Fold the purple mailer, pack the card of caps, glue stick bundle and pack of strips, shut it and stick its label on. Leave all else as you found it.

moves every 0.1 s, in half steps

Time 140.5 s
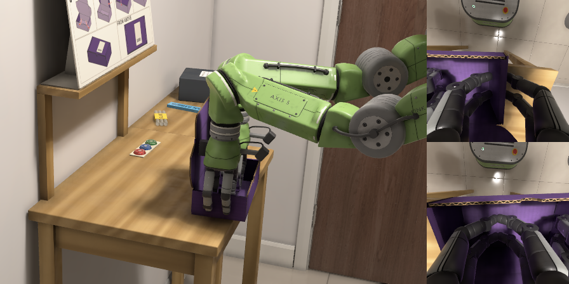C521 R520665612498600494481494402000t518495644i518504645m482504645r482495645e597599623 L514661581499600500481500402018t518517645i518483645m482483645r482517645e581601544

Li500513496m500512496r500486495
L499510496t500491497i500514496m500513496r500486495
Lt500490496i500515495m500514495r500484494
Lt500490496i500515494m500514495r500483493
Lt500489496i500517494m500516495r500482493
Lt500488495i500518493m500517494r500481492
Lt500491496i500514495m500513495r500485494
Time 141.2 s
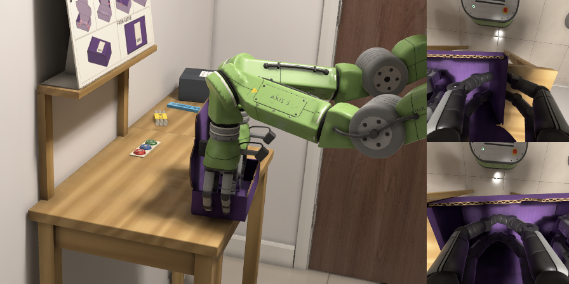C521 R520665612498600494481494402000t518495644i518504645m482504645r482495645e597599623 L514662581499600500481500402016t518516645i518484644m482484644r482516645e581601544

L500510498t500497499i500505499m500505499r500495499
L500508500t500501500i500499500m500499500r500501500
L500506502t500501500r500501500
L501506504t500501500i500499500m500499500r500501500
L501510504
L499514504i500501501m500501501r500497500
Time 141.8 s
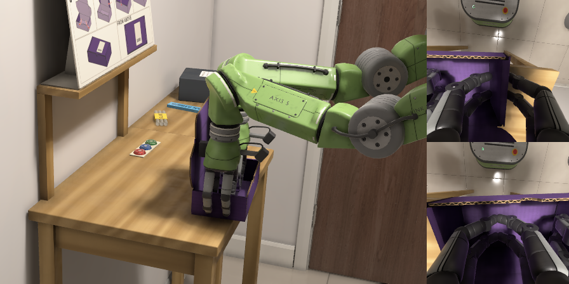C521 R520665612499600494481494402000t518495644i518504645m482504645r482495645e597599623 L514663581500600500481500402021t518519645i518482644m482482645r482519645e581601544

Lt500489496i500514495m500514495r500483494
L500506500t500480492i500527488m500527488r500471486
Lt500477490i500530485m500530485r500467483
L498504498
Lt500481491i500517492m500518492r500470485
